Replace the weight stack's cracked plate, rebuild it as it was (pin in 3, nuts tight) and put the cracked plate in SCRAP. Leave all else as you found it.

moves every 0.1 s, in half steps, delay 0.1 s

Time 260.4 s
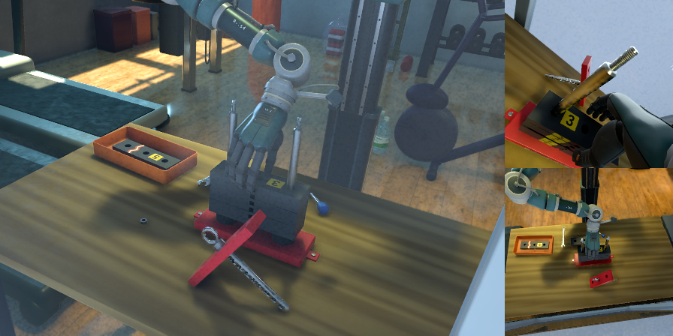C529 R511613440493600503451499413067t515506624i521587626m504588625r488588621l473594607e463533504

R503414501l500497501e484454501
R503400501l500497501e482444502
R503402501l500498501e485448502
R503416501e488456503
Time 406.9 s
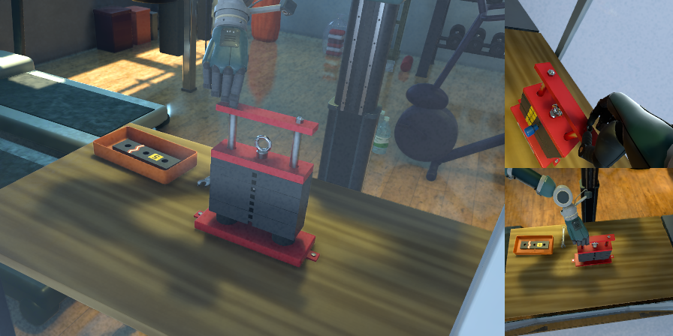C529 R496582446499600501497501400005t517531606i518558608m506543574r490540566l478539559e449492525

R502500503500526500500m500500497r500500497e495534503
R504500502500542500500i501492496m500500497r500500497l501500498
R504500502500562500500t500506497m500500497r500500497l501500498
R504502502501584502500i502491496m500500497r500500497l500500498
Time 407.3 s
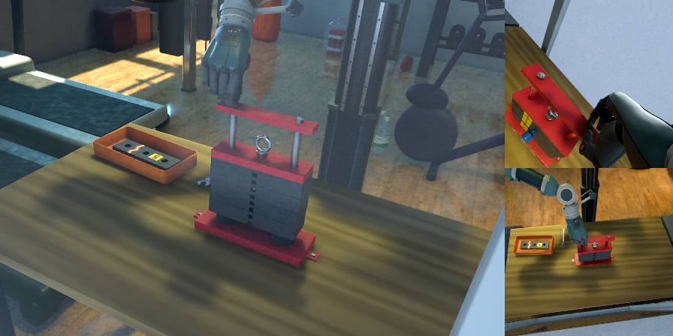C529 R496582447500600501477501403002t518534606i518558608m506543570r490541562l479540556e448498525

R504502502501604502500m500500497r500500497l500500498
R504502502500616500500m500500497l500500498e542524401
R506502501498620501500m500500497r500501497l500501498
R506502501501620502500e553520412
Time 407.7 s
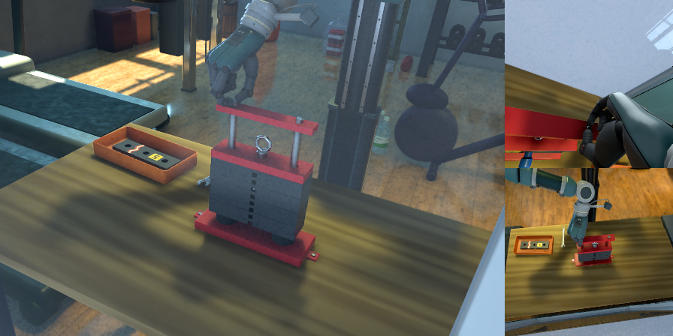C529 R496582447500600501419501442002t518534606i519558608m506543566r490540559l479540554e454503508

R506502501503620501500m500501498l500501499e555490418
R506502501503620501500
R507502500501620502500t501506498m500501499r500501499l500501499
R504502500500620500500
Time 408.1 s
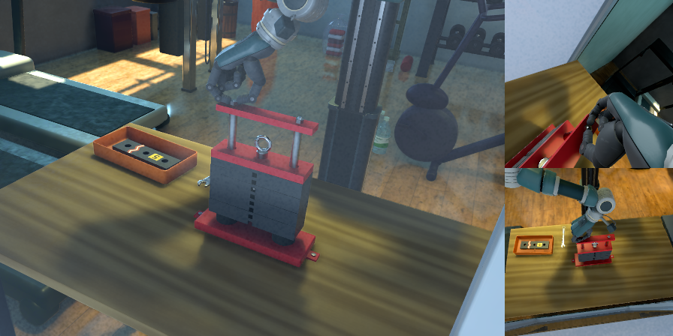C529 R497582447500600501403500525002t517534606i519558608m506544563r490541557l478541552e465505492

R504500500500622500500
R506502499500622500500e517456478
R505502497500620500500
R502500496498622501500e487490513
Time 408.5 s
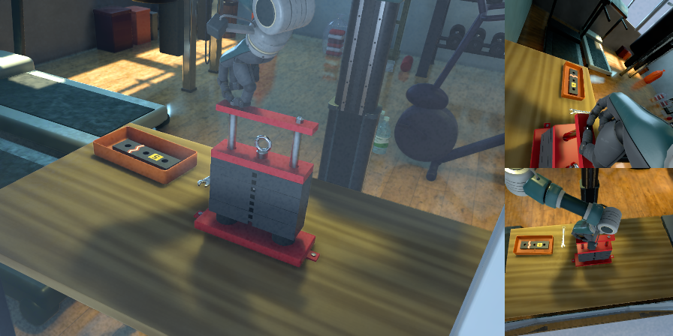C529 R497582447500600501458499591002t518534606i519558608m506545563r490542556l478542551e469507488

R502502499499622498500
R502502499500620500500
R502502499498620501500
R500502500498622501500
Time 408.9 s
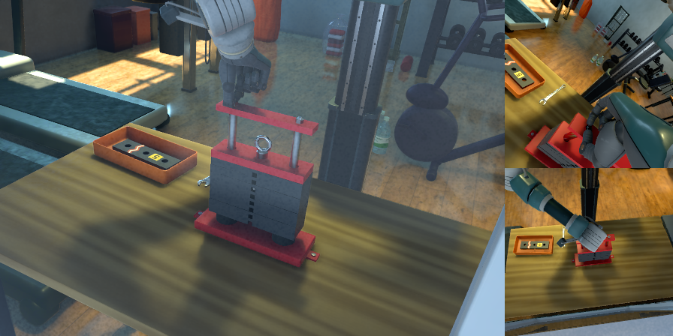C529 R497582447499600501543499590002t518534606i519558608m506545563r490542556l478542551e464507494

R500502500497622499500
R500502500497620499500
R498502501498620501500
R498502501500616500500
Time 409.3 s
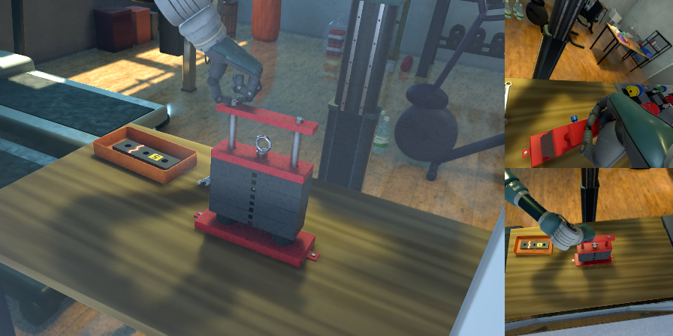C529 R497582446499600500597501524002t518534606i519558608m506545563r490542556l478542551e453508511

R499502503497608499500
R499502503497594499500
R502500503497558499500
R502500503497522499500
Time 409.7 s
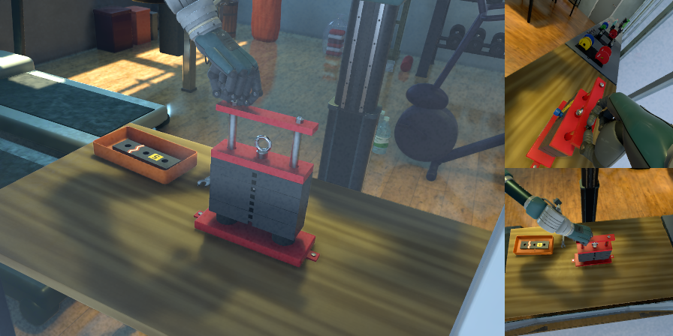C529 R497582446499600501586501449002t517534606i519558608m506545563r490542556l478542551e448505527

hold
hold
R501500502498496501500t501503499i500495497
R501500502498488501500t499500500i500499500
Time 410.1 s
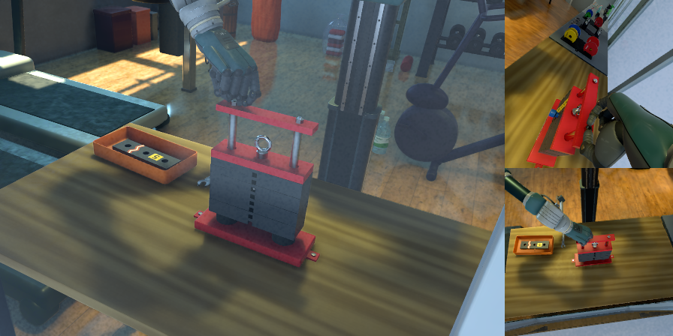C529 R497582446500600501580501440002t517534606i519558608m506545563r490542556l478542551e447504529

R501500502498474501500t500499500i500501500
R501500502498456501500t500498501i500502500
R501502502499426503500t500497500i500502499
R502500499501398502500t500496500i500502499
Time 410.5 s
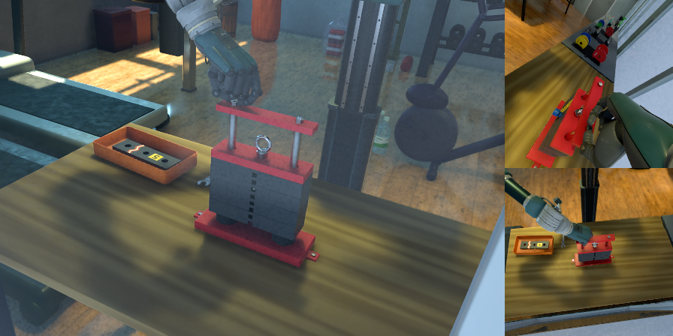C529 R497582447499600500590501456004t517533606i519560609m506545563r490542556l478542551e448506527

R505500497500384500500t500495500i499506499m500499504r500500503l500499501
R506498499500382500500t500497500i499506499m500498507r500499504l501498505e543506400
R507498503500382500500i499504500m500498507r500497505l500499504
R505498504500382500500i499500500m500500506r500499506l500499503
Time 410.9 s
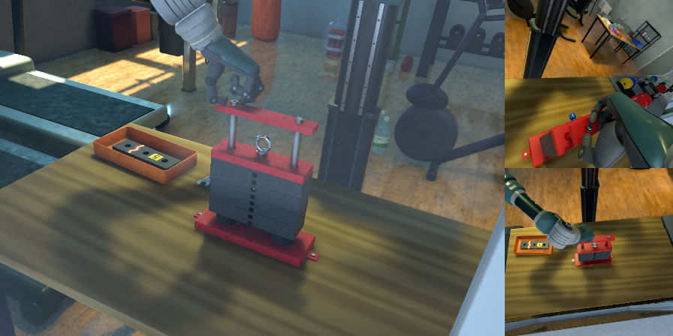C529 R497582446499600500594501534011t517528606i518566608m506543567r490542559l478540553e454509509

R505498504501382502500i500499500m500501504l500500502
R502498503499382503500i500499500m500501503r500501503
R501498502499382503500r500500502l501500502e543482445
R501498502499382503500e540458451
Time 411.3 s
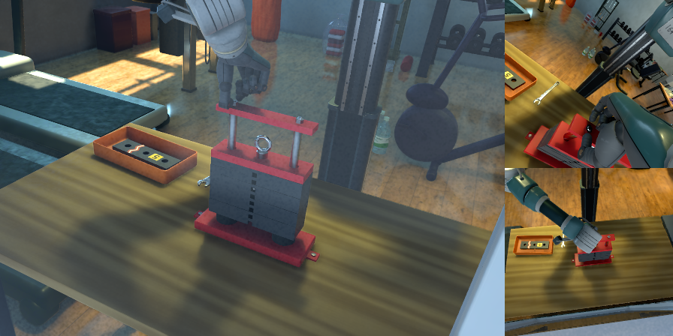C529 R497582447501600500535500594011t517528606i517566608m506543573r490541564l478540557e464509494

R501498502499382503500m500500501l500500502e535452462
R501498502499382503500
R501500502501382502500
R499498503500382500500e499462506
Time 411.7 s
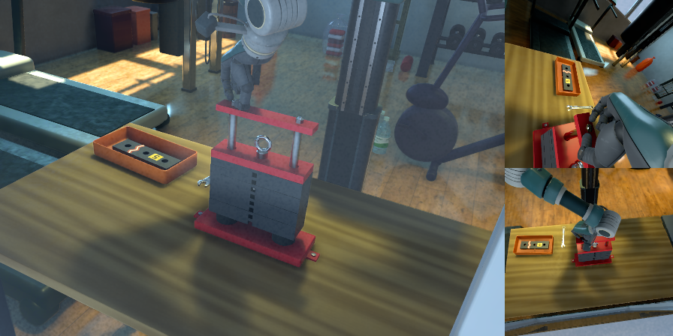C529 R497582447500600500451500587011t517528606i517566608m506543574r490540566l478540559e470500486

R501500502500382500500l501499501
R501498502500384500500e478474528
R503498501500384500500
R501500502500384500500
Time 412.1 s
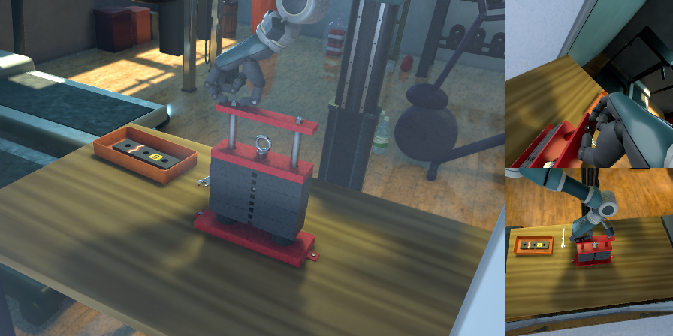C529 R497582447500600501402500519011t517528606i517566608m506543574r490540566l479539560e468493490

R501500502500384500500e453484568
R502498499500382500500e438508593
R502498499497382499500e429530620
R500500500497384499500
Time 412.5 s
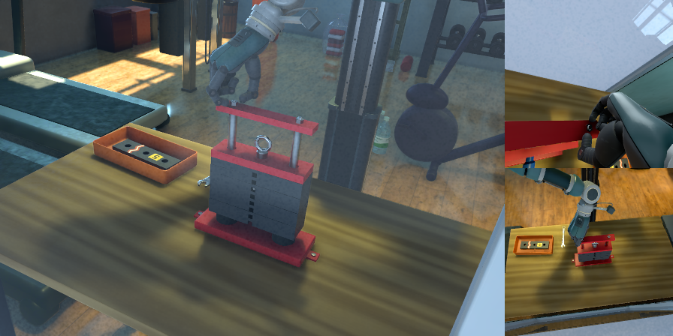C529 R497582447500600502422501437011t517528606i517566608m506543574r490540566l479539560e458490504

R500500500499384498500
R503498498499390498500
R502496496497430499500
hold
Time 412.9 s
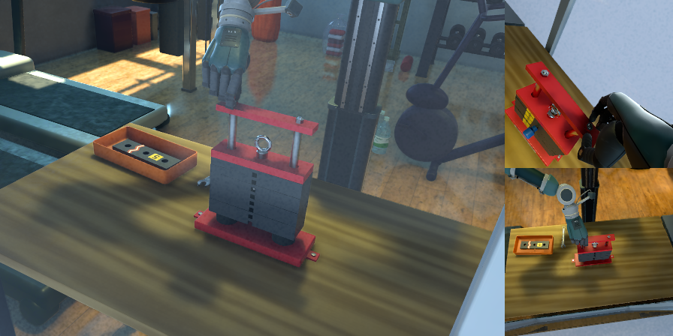C529 R496582447499600502496502400011t517528606i517566608m506543574r490540566l479539560e450490524

hold
hold
hold
hold
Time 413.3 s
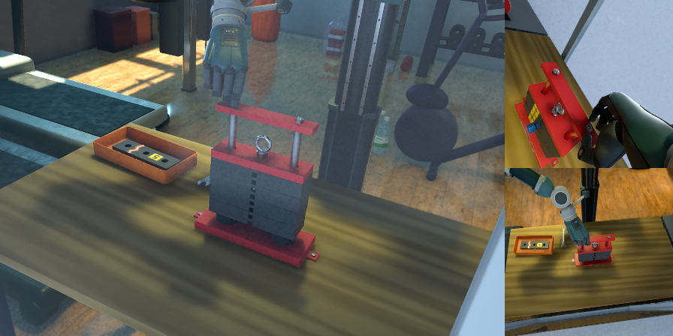C529 R496582447499600500507500400011t517528606i517566608m506543574r490540566l479539560e450489525

R503500501500500500500
hold
R503500501
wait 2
R503500501500502500500t501505500i501495500
R503500501500504500500
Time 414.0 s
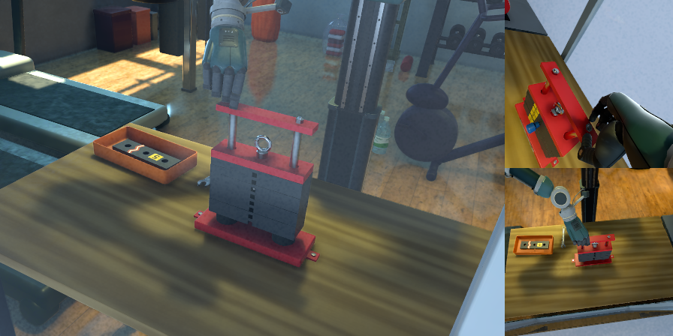C529 R496582447499600500506500400011t517528606i517566608m506543574r490540566l479539560e450489525

R503498501500506500500i500495500e498514504
R504498502500508500500i500495500e495520508
R504500502500510500500i500495500e494520509
R503500501500510500500t500501500i501495500e496518505
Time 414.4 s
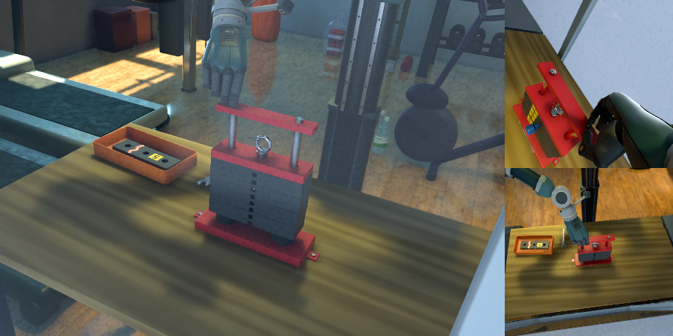C529 R496582447499600501501501400003t518533606i518559608m506543574r490540566l479539560e449491526

R504500502500512500500t500503500i500500499e498522504
R504500502498514501500t499499500i500499499
R504500502498522501500t500502499i501496498m500500499r500500499l500500499e497528502
R504500502500532500500t501505498i502492497m500500497r500500497l500500497e498536497
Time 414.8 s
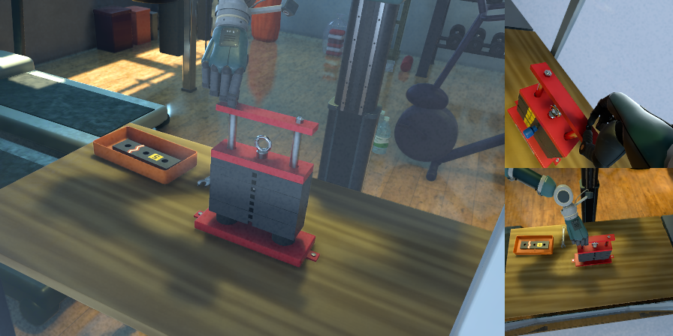C529 R496582447499600500491500400002t517534606i518559608m506543574r490540566l479539560e448495527

R502500503501550502500t501507497i501491496
R504500502501572502500m500500497r500500497l501500497
R504502502500596500500i501491495m500500497r500500497l501501497
R504502502500612500500m500500497e538524403
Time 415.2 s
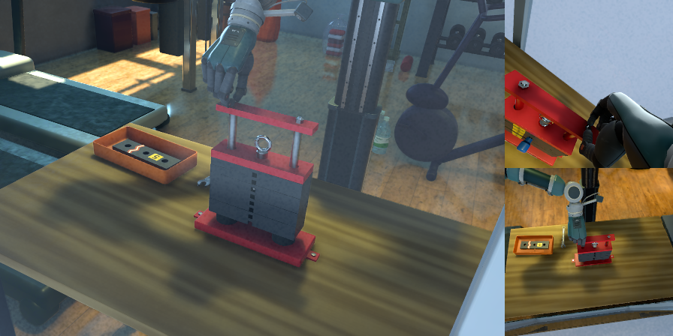C529 R496582447499600500450500413001t518534606i518558608m507544571r491540562l479539556e449501521

R504502502500618500500m500500497r500500497l500500498e548518399
R506502501501620502500t501507497m500500497r499500497l500500498
R506502501503620501500e555500414
R506502501503620501500m500500497r500501498l500501498
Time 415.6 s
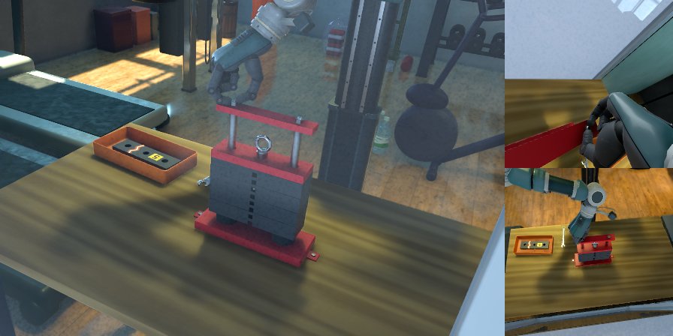C529 R496582447500600500402500482002t517534606i518558608m507544567r490540559l479540553e458506502

R504502500501620502500
R503502498500622500500
R503502498500622500500m500501498r499501499l500501499
R503502498500622500500
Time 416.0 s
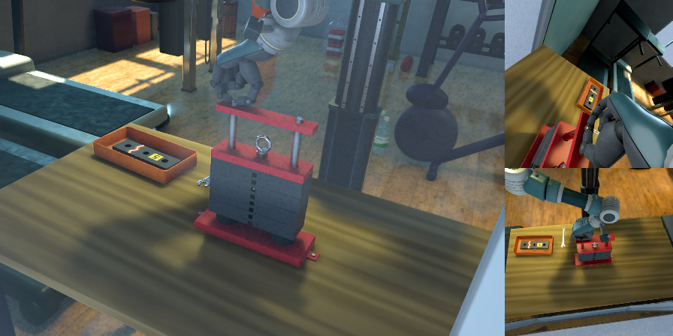C529 R497582447500600500424500564002t517534606i518558608m507544564r491541557l479540552e466511491

R502500496500620500500e513436480
R502500496500620500500r500502499
R501500497498624501500e486460511
R502502499499622498500
